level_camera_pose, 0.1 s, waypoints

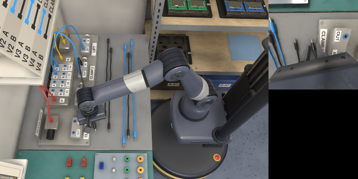R -137 1044 388, 3 100 -9, -96 0 -29, 23. Base. Camera 1073, 3 88 48, 100 -4 0
R466761347503600491404500471023 B500500500

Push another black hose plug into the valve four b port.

R466761347503600491404500471000
